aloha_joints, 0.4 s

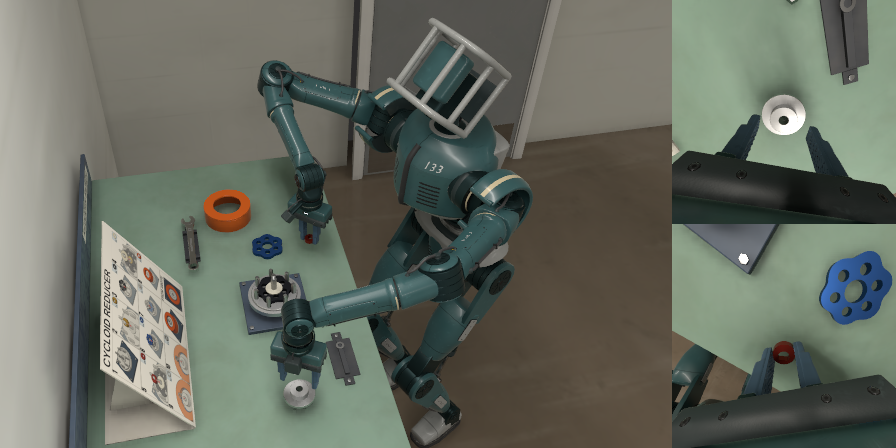R joints 112 41 -122 128 -87 67 52, 339 -149 50, 0 0 -100, 50 -87 0, 27. L joints 102 26 -118 54 -68 79 -116, 609 246 82, -1 0 -100, -64 77 1, 62. Torso joints 370. Base. Camera 1072 1039 1408, -41 -60 -68, -84 55 3
[1.772, 0.447, -2.058, 0.945, -1.181, 1.372, -2.032, 0.57, 1.952, 0.713, -2.129, 2.237, -1.521, 1.163, 0.909, 0.24, 0.370, 0.000, 0.000, 0.000]

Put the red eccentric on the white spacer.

[1.772, 0.447, -2.058, 0.945, -1.181, 1.372, -2.032, 0.57, 1.941, 0.472, -1.953, 1.877, -1.307, 1.284, 0.293, 0.00, 0.370, 0.000, 0.000, 0.000]
